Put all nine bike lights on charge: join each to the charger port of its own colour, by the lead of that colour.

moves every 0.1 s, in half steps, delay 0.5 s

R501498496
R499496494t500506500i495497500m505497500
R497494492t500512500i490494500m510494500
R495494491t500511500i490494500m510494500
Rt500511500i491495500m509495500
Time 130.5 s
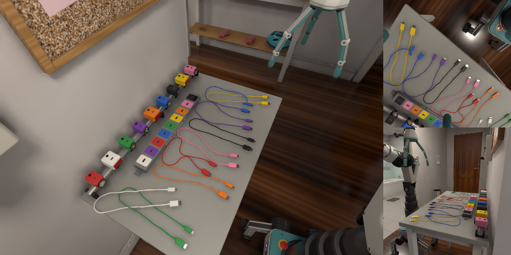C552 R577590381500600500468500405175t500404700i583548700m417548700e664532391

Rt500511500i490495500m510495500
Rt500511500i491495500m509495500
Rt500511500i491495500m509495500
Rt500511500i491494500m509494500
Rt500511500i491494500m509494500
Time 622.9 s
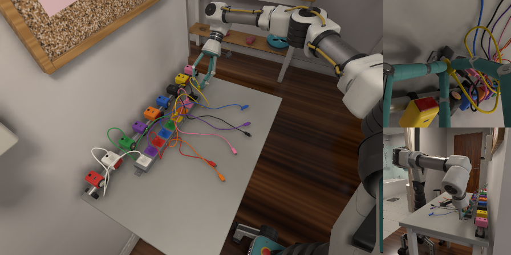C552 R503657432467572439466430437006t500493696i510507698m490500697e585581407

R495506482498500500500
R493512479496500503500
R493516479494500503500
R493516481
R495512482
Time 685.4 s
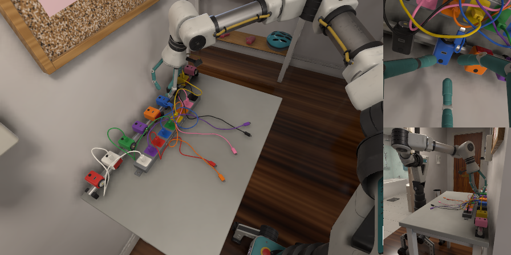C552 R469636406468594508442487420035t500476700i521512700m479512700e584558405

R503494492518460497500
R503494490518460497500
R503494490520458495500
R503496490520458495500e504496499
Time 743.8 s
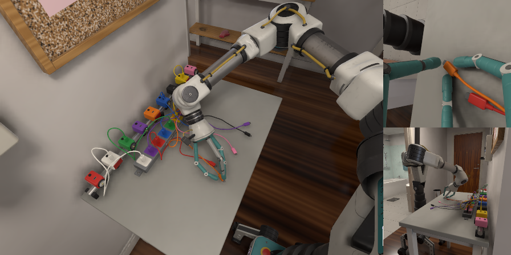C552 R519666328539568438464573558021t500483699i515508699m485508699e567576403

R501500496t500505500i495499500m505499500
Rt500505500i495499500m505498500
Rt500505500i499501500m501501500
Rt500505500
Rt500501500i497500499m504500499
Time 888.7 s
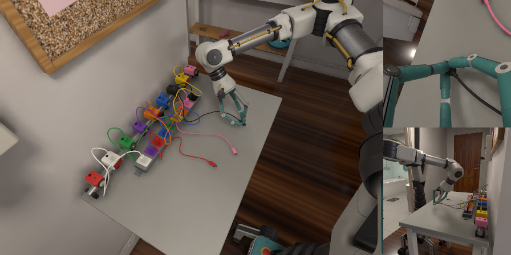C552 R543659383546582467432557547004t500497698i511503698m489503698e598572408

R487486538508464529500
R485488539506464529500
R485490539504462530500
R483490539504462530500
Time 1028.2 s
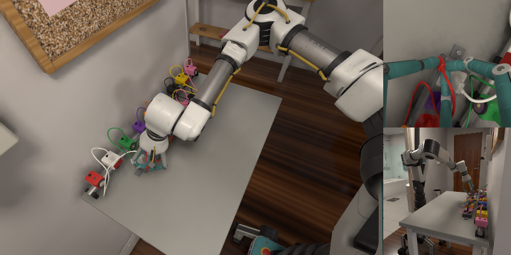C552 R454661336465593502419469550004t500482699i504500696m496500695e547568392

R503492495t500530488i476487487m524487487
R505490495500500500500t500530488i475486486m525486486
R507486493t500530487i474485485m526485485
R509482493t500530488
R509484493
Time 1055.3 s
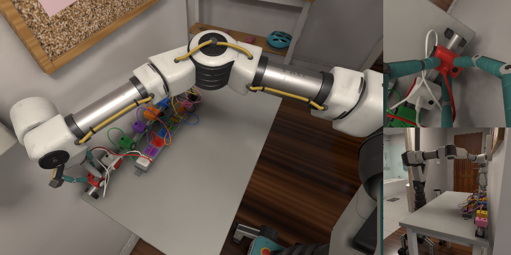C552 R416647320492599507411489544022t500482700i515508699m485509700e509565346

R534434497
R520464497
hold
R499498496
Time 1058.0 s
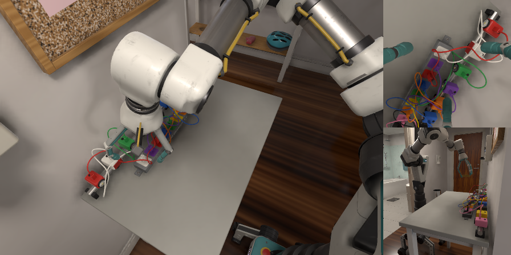C552 R464614325472595515416468545109t500439700i553530700m448530699e544537380

hold
hold
hold
hold
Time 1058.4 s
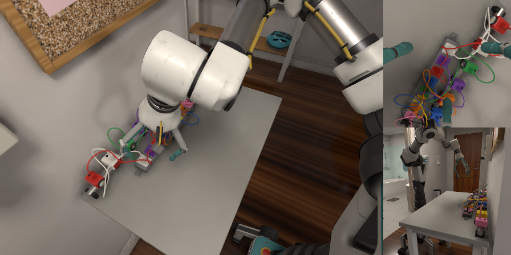C552 R470613325470594516417466545109t500439700i553530700m448530699e550536384

hold
hold
hold
hold
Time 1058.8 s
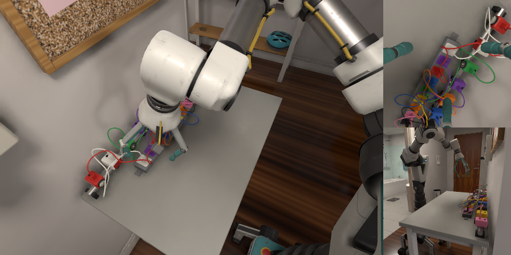C552 R470613325470594516417466545109t500439700i553530700m448530699e550536383

hold
hold
hold
hold
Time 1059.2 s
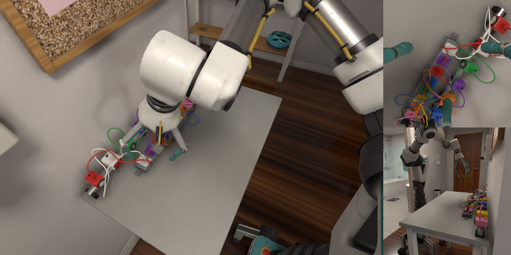C552 R470613325470594516417466545109t500439700i553530700m448530699e550536383

done
